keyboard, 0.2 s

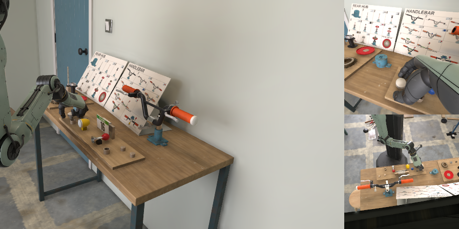R -445 463 1170, -29 88 38, 77 -2 64, 49, tips 20 23 149, 31 88 150, 8 95 150, -13 48 79. Base. Camera 498, 4 33 94, 99 -11 0

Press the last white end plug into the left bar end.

> x2 middle 0 -6 -1
